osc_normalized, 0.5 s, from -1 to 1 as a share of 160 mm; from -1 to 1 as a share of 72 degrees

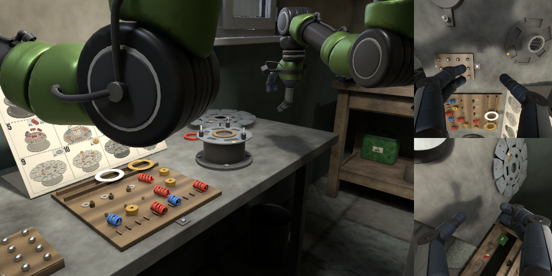R 408 -434 149, 52 -33 -79, 66 -43 61, 60, tips 0 -39 145, 12 38 146, -12 38 146. L 530 360 132, 0 0 -100, 100 -9 0, 60, tips 0 39 146, 12 -38 147, -12 -38 147. Base. Camera -90 426 347, 64 -70 -32, -74 -68 -1

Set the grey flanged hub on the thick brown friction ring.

[0.002, 0.003, 0.000, 0.000, 0.000, 0.000, 0.04, 0.000, 0.000, 0.000, 0.000, 0.000, 0.000, 0.000, 0.000, 0.000, 0.618, 0.210, -0.150, 0.000, 0.000, 0.000, 0.05, 0.000, 0.000, 0.000, 0.000, 0.000, 0.000, 0.000, 0.000, 0.000, 0.000, 0.000, 0.000]
